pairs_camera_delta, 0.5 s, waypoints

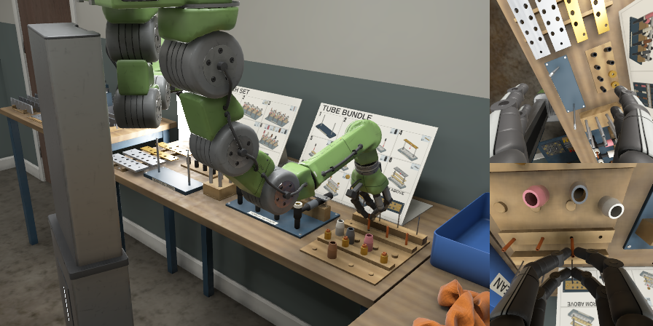R 351 132 1359, 25 79 56, -71 -25 66, 2, tips 18 -7 147, 18 12 147, -18 5 147, -18 -8 147. L -255 -159 1716, 0 93 36, 92 -14 37, 126, tips 18 74 147, 18 -74 147, -18 -74 147, -18 74 147. Base. Camera 1529, 0 -93 -35

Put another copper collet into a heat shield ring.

R: position x=-20 y=-65 z=-15 rotation rx=+0.1 ry=-0.1 rz=+0.0 grip=-2 thumb thumb_x=+0 thumb_y=+4 thumb_z=-1 index index_x=+0 index_y=-6 index_z=-2 middle middle_x=+0 middle_y=-4 middle_z=-2 ring ring_x=+0 ring_y=+4 ring_z=-1 | base forward=+0 left=+0 turn_left=+0.0
